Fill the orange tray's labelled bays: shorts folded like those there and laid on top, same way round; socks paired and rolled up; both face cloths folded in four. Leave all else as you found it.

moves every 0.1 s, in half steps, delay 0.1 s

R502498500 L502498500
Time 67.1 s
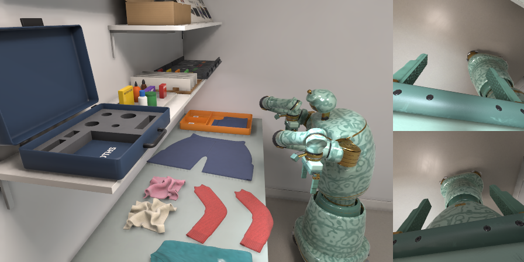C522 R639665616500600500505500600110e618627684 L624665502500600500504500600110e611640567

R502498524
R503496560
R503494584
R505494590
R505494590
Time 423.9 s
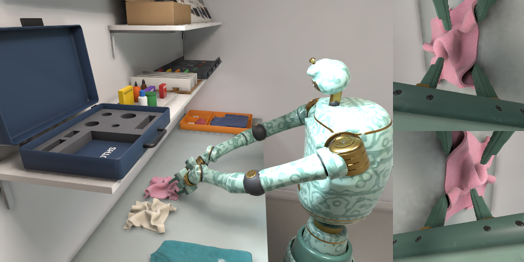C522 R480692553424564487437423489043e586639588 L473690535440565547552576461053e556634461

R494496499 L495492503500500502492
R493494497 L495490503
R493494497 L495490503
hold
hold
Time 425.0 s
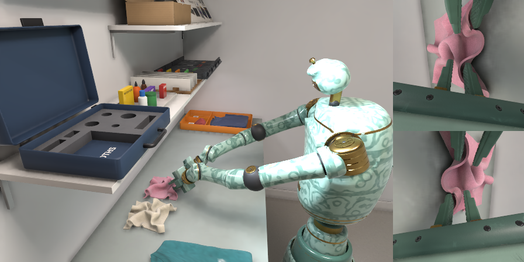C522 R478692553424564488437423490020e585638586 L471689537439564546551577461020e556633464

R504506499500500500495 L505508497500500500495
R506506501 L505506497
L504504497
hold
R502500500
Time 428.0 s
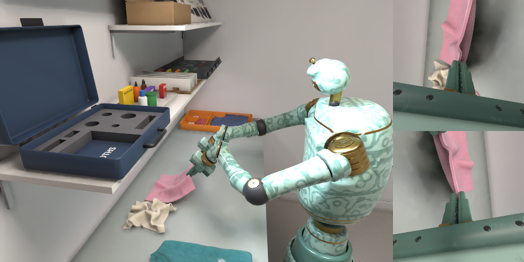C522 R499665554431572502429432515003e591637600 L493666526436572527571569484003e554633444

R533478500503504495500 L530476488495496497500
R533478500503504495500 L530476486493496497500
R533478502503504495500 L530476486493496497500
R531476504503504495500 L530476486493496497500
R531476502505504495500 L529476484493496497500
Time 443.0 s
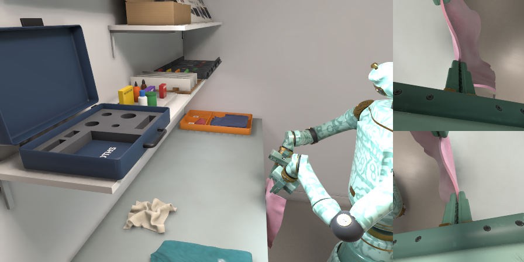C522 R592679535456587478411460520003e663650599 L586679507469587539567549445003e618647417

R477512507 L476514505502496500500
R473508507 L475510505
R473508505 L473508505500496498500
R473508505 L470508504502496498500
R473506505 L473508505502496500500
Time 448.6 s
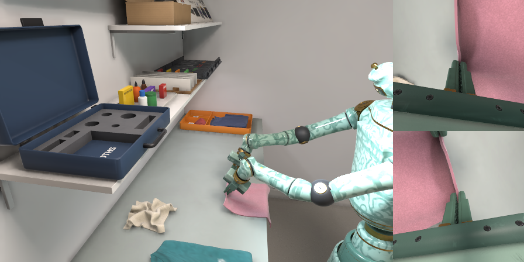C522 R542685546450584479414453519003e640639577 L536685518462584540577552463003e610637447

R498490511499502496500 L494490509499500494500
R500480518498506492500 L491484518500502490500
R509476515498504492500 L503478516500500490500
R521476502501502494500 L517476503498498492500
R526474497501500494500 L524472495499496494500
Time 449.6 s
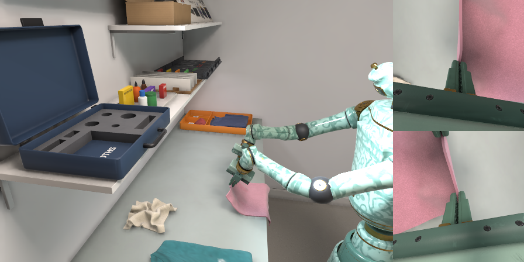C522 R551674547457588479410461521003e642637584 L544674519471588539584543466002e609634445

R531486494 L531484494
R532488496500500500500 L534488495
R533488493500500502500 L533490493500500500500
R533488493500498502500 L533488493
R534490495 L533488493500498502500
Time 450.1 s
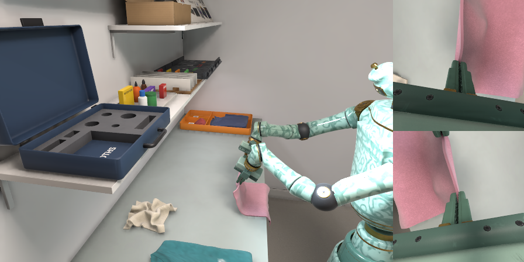C522 R558671546456587478410460520003e645638589 L551671518471588538584542467002e609636440

R534490495500498500500 L534490495
R534490495500498502500 L533490493
R531494494501498504500 L533490493500500502500
R529500494502498510500 L531498494502500508500
R527508495503500514500 L529508494503498514500
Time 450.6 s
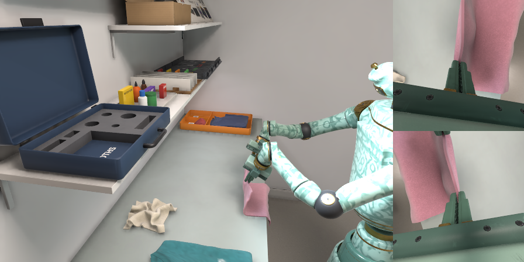C522 R566669544454586478411457519003e650640594 L560669516468587539583545468002e610638433

R527512495503500516500e535532511 L527514495503498516500
R525512495503500516500 L527514495502498518500
R526512497504498518500 L527512495502498518500
R528512496504498518500 L527512495504500518500
R527512495504500518500 L527512495504500518500
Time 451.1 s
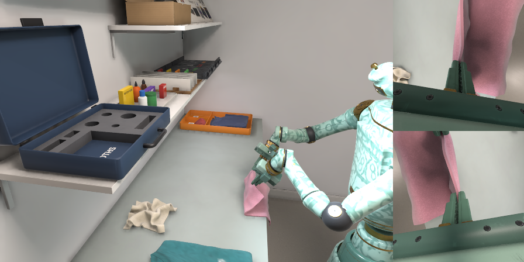C522 R574672543442579480419444516003e659647597 L567672515455579541576558471002e615645427

R525512495504500518500 L527512495504498518500
R525512495504498518500 L527514495504498518500
R524514495504498518500 L525514495504498518500
R522516496504500518500 L524516495502498518500
R520520496504500518500 L520520496502498518500
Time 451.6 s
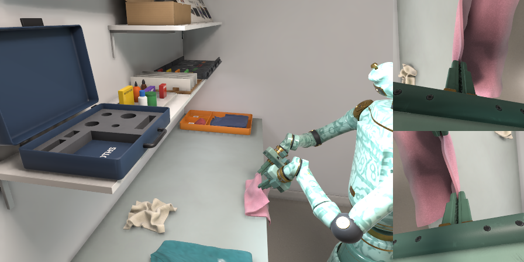C522 R580676542430569482429431513003e669653600 L574676514442570543566571474002e622652421

R518520496504500518500 L520522496504500518500
R518520496502498518500 L519522494504500518500
R518520496502498518500 L519520494504498518500
R520520498504500518500 L517520495504498518500
R520520498504500518500 L520522496502498518500
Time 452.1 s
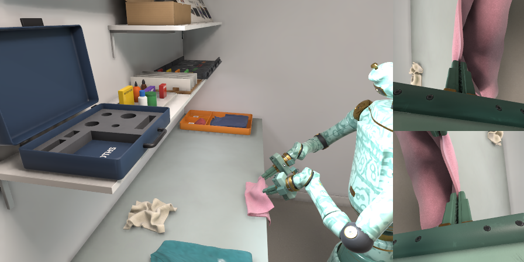C522 R585682541419557483442420510003e681659600 L580682512431557544552582477002e630659417

R516518497503500516500 L518520496502498518500
R510510498502500510500 L512512498
R504504499
hold
hold
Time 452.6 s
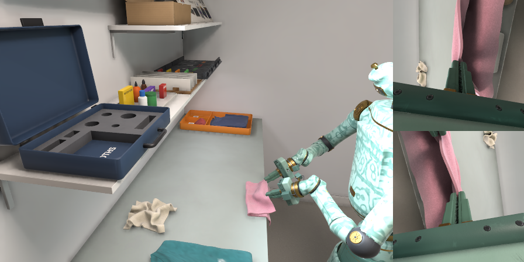C522 R587685540415551484448415509003e686662599 L582685512426551544546586478002e634662416

hold
hold
hold
R506502499505496497500 L505502497496504499500
R510506498511492494500 L509506496489508498500
R510508498513490493500 L511508496487510496500
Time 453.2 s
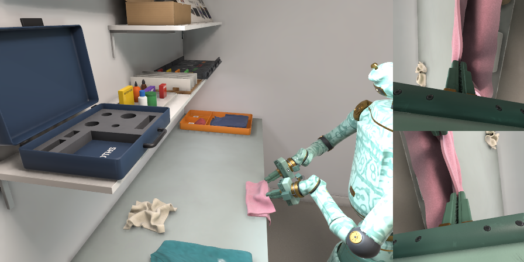C522 R588686540417553484445416504003e685661600 L583686511428553545546585473002e633661415

R510508498513490493500 L512508498487510495500
R512508500513490493500 L512508498487510496500
R512508500513490491500 L511508496487510496500
R512510498513488491500 L511510496487510495500
R512510498513490491500 L511510496487510495500
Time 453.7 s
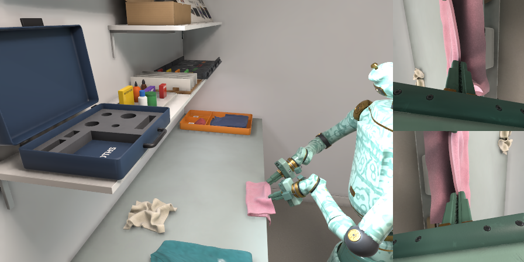C522 R591688539423561482440421489003e682658603 L586688511434561544546579459003e631659414

R512512498509494494500 L511514496491506496500
R512516498505496495500 L511516496495502497500
R512518498503496495500 L512518498497502496500
R512520500 L512518498497502496500
R512520500501498496500 L511520496497502496500
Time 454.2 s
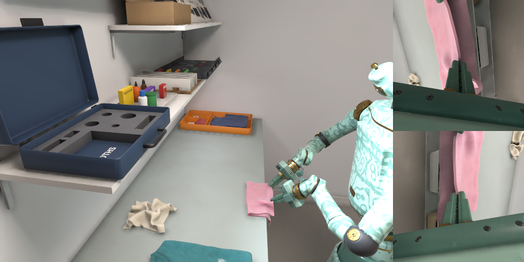C522 R594692538426565482437424483003e682657603 L589692510438565543547575454003e631659414

R512518498503498495500 L509518496
R508510498 L506510499498500498500
hold
hold
hold
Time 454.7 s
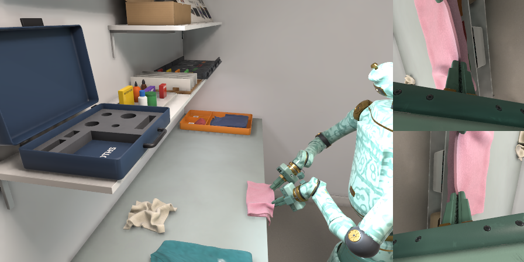C522 R596695538428567482436426482003e683658603 L590695510439567543548574453003e631659414

R500500502500500500512 L502498500498502500513
R502500502500500498516 L504498499500500500516
R510496500495504497500 L511494494504494497500
R520490500493506497503 L520490490507490495503
R529488500491508498500 L528488486511488492500
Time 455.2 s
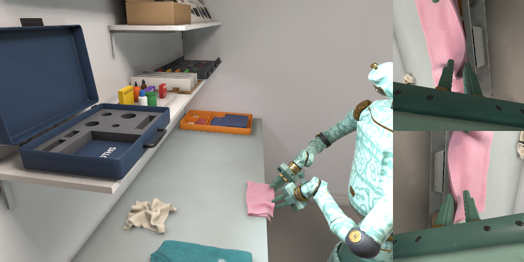C522 R597695538429568482434426485022e683658603 L592695509439567542550574455022e632660413

R529488502491508498500 L526486487511488492500
R524484505491510496500 L519484484509490492500
R518482511493510493503 L510482480504490491503
R517480513494510491500 L505480476504490489500
R515478515496510491500 L504478479504490489500
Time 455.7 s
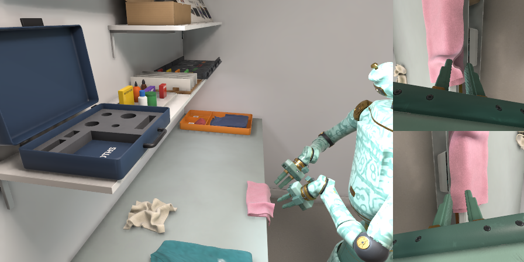C522 R604690541430570483430429497025e688657606 L597690503441570541561572467024e637661409

R513478516496510491500 L504478479502490489500
R513478516494512491500 L504480477502490489503
R515480515494512491500 L505480476504490487500
R515478513496510491504 L505478476504490487500
R513478514496510491500 L504478477502490489500
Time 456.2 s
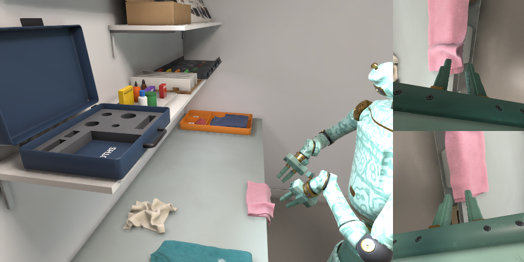C522 R608685545435575486424435508029e689655608 L598684497446575538572565475027e637660406

R513478516494510491500 L504478477502490489500
R515478515494510491500 L505478476502492489500
R513480516496510493500 L504480479502492491503
R508488509499506494500 L504488487503494493500
L501496496
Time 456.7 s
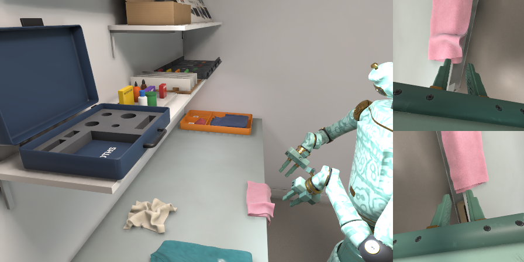C522 R611680548439578488421441517029e688653610 L599679492449578536578559482031e636658404

hold
hold
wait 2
L490500510499510504496
L480502520497522507493
L476502525495526507500
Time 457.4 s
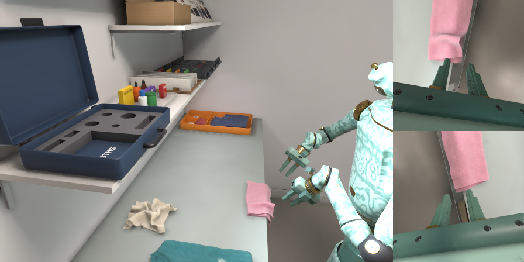C522 R611680548440579489421442517029e688653610 L597679493450578538577560478023e635657404

L479502527496526509497
R502498500 L479500527498526509500
L478502525498526509497
L476502525498526509500
L476502525498526509497
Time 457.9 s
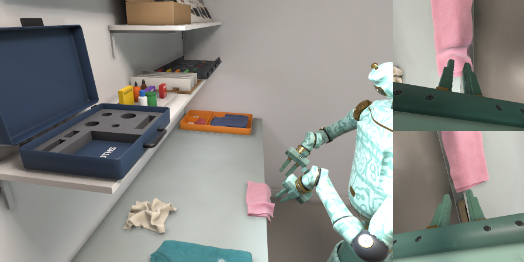C522 R611679548439579489421442517029e688653610 L592680500454576546566564460017e631654405

L478500525495524507500
L478500525495524507497
L478502525498526509500
L478502525498526509500
L482504522499526506500
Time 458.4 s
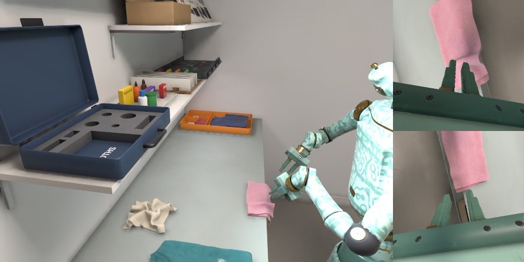C522 R611679548440579489421442517029e688653610 L585681508461575554547567442011e624650409

L486510521501526504497
L489514518503526504500
L491518518503526504500
L493520516505526503500
L493520516504526501500
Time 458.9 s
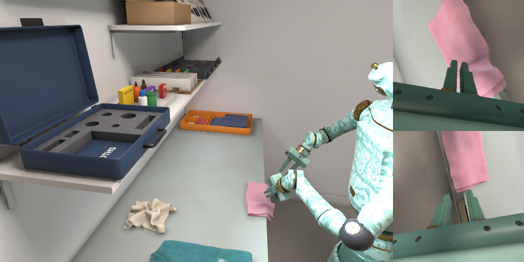C522 R611679548440579489421442517029e688653610 L582684513471573562531568434007e622648410

L493518516504526501500
L493520514504524501503
L494528501502516502503
L496534491502506502497
L496524482
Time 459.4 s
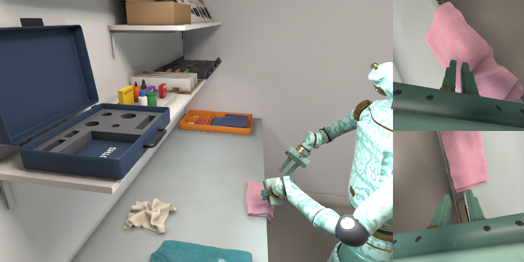C522 R611679548440579489421442517029e688653610 L579692516484571569515571431010e621648413

L496508480
L496500478
L496500480
L496500480
L496500478
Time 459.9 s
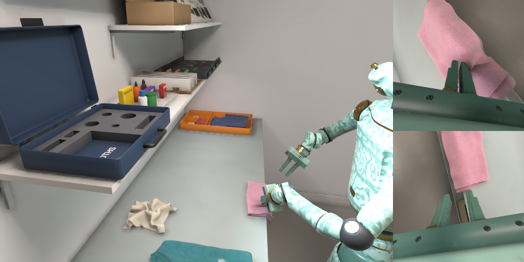C522 R611679548440579488421442517029e688653610 L578694511484570569515571431004e622648410

L496498478
L496498480
L496500478
L496500478
L496500480
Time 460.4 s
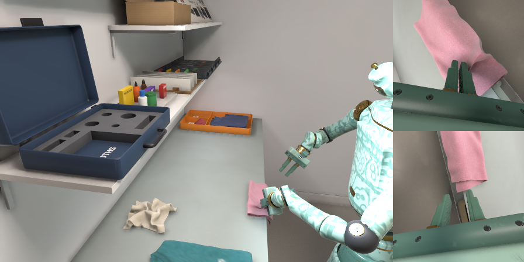C522 R611679548440579488421442517029e688653610 L577694506484570569515571431004e623646405

L496500480
L496500478
L494500479
L493498477
L493498477
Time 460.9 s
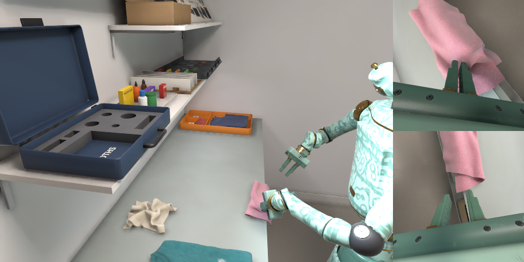C522 R611679548440579488421442517029e688653610 L575694500484570569515571431004e624645402

L496498478
L496496478500498500505e499486486
L498482482500494500500e500482482
L501468485500488500506
L504460487500486500500
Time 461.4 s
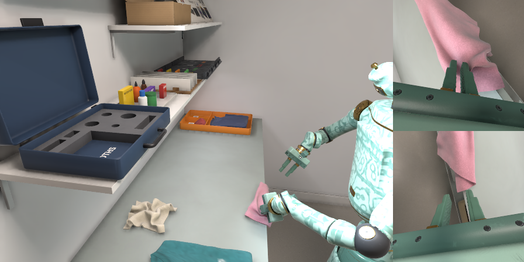C522 R611679548440579488421442517029e688653610 L574692494482570569518571432015e625641396

L504458489500484500505
L502458489502484502500
L502460489502486502500
L503476493500492500500
L502490498
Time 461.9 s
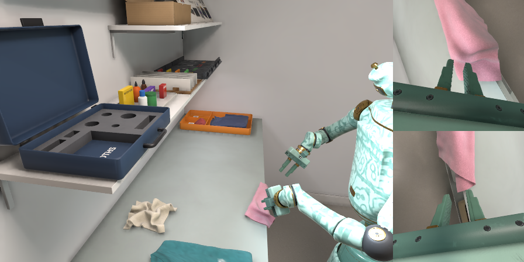C522 R611679548440579488421442517029e688653610 L575681491472569566526572436020e626638391

hold
hold
hold
hold
hold
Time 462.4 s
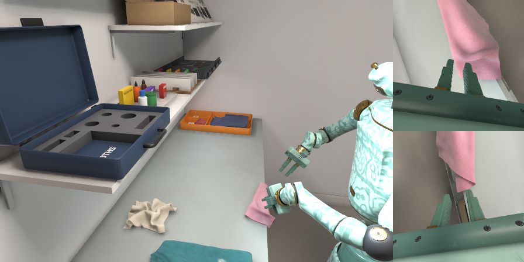C522 R611679548440579489421442517029e688653610 L575681491472570566527572436020e626638392

L511506492505492503503
L519510484507484505506
L524512479509482506500
L524510479509482506500
L524512479509482506500
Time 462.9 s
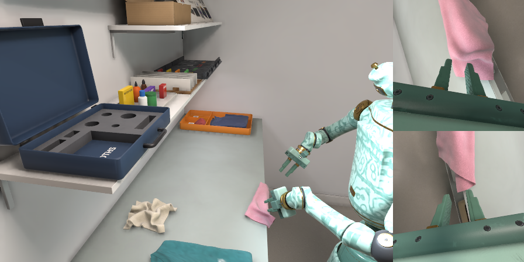C522 R611679548440579488421442517029e688653610 L579683488463565566531576443026e634641386

L524512479509482506505
L524510479509482506500
L524510479509482506503
L524512479509482506500
L523512481509482506500
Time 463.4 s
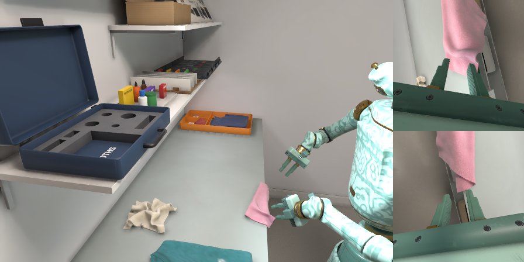C522 R611679548440579488421442517029e688653610 L585686482449557565535582455034e647648381

L513518485508480509500
L504524491508478511504
L499528494508476511500
L497528496508476511500
L497530496509474513500
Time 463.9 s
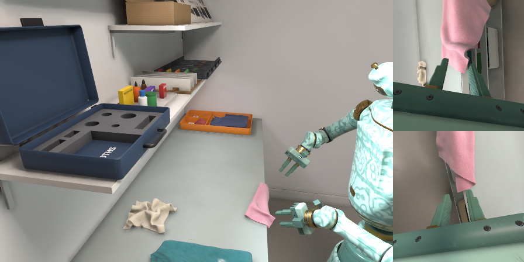C522 R611679548440579488421442517029e688653610 L587692479433547557535588469038e664660386

L495530497509474513500
L490524500506480509500
L485518505503486505503
L476510511503492504500
L471504516
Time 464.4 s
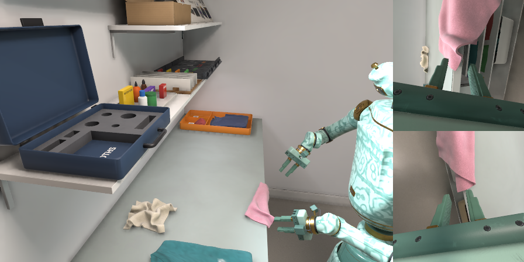C522 R611679548440579489421442517029e688653610 L584698479420538547533593481041e675670399

L469500518
L471500516
L482500510
hold
hold
